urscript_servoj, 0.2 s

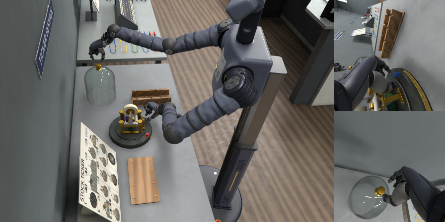R joints 57 12 -10 46 10 -65 9, 766 -312 294, 1 -1 -100, 99 -17 1, 23, tips 14 20 124, 15 73 126, 7 44 74, -10 40 66, -21 39 60. L joints 44 9 -104 82 -11 -42 29, 446 -107 67, 59 10 -80, -18 98 -1, 16, tips 15 -25 124, 15 -69 125, 6 -43 74, -10 -40 66, -22 -39 59. Torso joints 920. Base. Camera 346 1100 1311, -1 -72 -70, -99 -7 8
servoj([0.9997, 0.2165, -0.1719, 0.7988, 0.1701, -1.1375, 0.1499]) # right
rq_move(193) # right
set_thumb([0.014, 0.020, 0.124]) # right
set_index([0.015, 0.073, 0.126]) # right
set_middle([0.007, 0.044, 0.074]) # right
set_ring([-0.010, 0.040, 0.066]) # right
set_little([-0.021, 0.039, 0.060]) # right
servoj([0.7736, 0.1629, -1.8086, 1.4246, -0.1849, -0.7414, 0.5081]) # left
rq_move(214) # left
set_thumb([0.015, -0.025, 0.124]) # left
set_index([0.015, -0.069, 0.125]) # left
set_middle([0.006, -0.043, 0.074]) # left
set_ring([-0.010, -0.040, 0.066]) # left
set_little([-0.022, -0.039, 0.059]) # left
set_torso([0.920])
set_base([0.000, 0.000, 0.0000])

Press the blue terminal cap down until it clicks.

set_thumb([0.015, 0.020, 0.124]) # right
set_middle([0.006, 0.044, 0.074]) # right
set_ring([-0.010, 0.040, 0.065]) # right
servoj([0.7665, 0.2018, -1.8065, 1.4599, -0.2014, -0.7425, 0.5096]) # left
rq_move(213) # left
set_index([0.015, -0.068, 0.125]) # left
set_middle([0.006, -0.044, 0.074]) # left
set_little([-0.021, -0.039, 0.059]) # left
set_base([0.000, 0.000, 0.0001])
